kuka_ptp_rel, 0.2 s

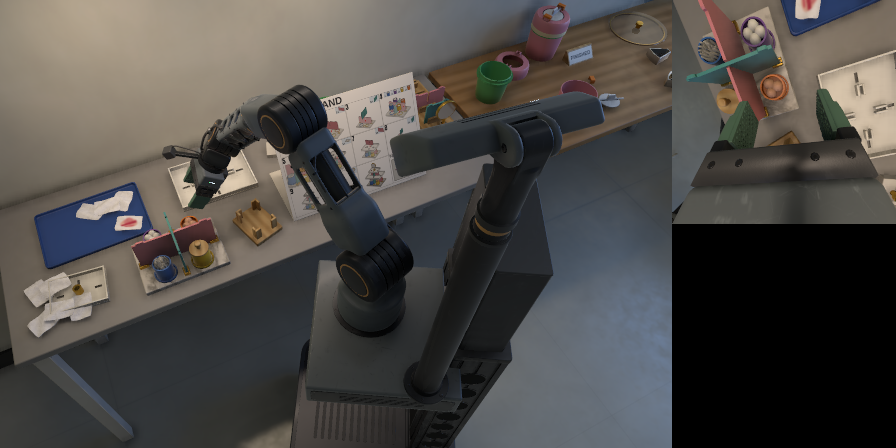R joints 42 39 100 -126 -37 -106, 508 -279 153, 51 20 -84, 37 -93 1, 73. Torso joints 535. Base. Camera 105 562 1219, 3 -59 -81, -100 -8 1

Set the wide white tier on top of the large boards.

PTP_REL {A1 2.82, A2 6.06, A3 -11.02, A4 -8.42, A5 -5.67, A6 4.46}
GRIP(94.0)
